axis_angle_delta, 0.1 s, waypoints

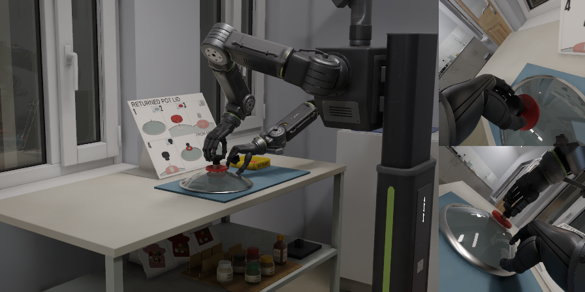R 477 47 43, 25 47 -85, 40 75 53, 19, tips 13 17 104, 13 62 105, 5 36 62, -8 34 55, -18 32 50. L 478 142 103, -1 -1 -100, -31 -95 1, 48, tips 13 -9 105, 17 -69 106, 3 -70 106, -10 -70 102, -23 -72 92. Base. Camera -731 1702 494, 60 -78 -18, -79 -61 0

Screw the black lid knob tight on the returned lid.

right position: 0.0 0.2 -0.1; rotation: -0.18 0.73 -0.66 0.3; gripper: 2.1; thumb: 0.1 -0.2 0.0; middle: 0.0 0.0 -0.1; ring: 0.0 0.0 -0.1; little: 0.0 0.0 0.0
left position: 0.0 0.0 0.1; rotation: 0.05 -0.02 1.00 13.2; gripper: 4.8; thumb: 0.0 0.0 0.0; middle: 0.0 0.0 0.0; ring: 0.0 0.0 0.0; little: 0.0 0.1 0.0
base: 0.0 0.0 0.0
